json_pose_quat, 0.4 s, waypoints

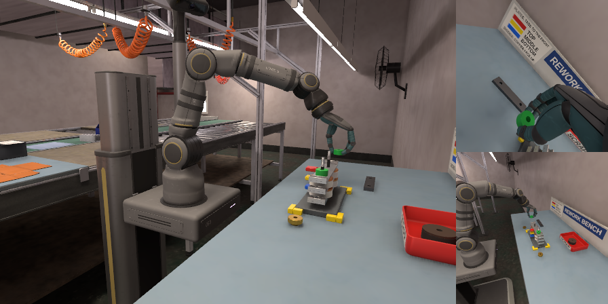R 494 187 106, 0 1 -100, 100 1 0, 20, tips 12 20 104, 18 54 106, 3 52 105. Base. Camera 582 -698 258, -45 87 -19, 89 46 0
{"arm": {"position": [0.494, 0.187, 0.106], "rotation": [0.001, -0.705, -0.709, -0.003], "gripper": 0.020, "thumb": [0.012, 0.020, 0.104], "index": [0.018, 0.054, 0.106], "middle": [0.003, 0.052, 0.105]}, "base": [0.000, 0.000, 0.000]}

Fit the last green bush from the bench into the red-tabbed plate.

{"arm": {"position": [0.483, 0.084, 0.146], "rotation": [0.001, -0.705, -0.709, -0.001], "gripper": 0.006, "thumb": [0.013, 0.032, 0.102], "index": [0.017, 0.046, 0.103], "middle": [0.003, 0.049, 0.104]}}
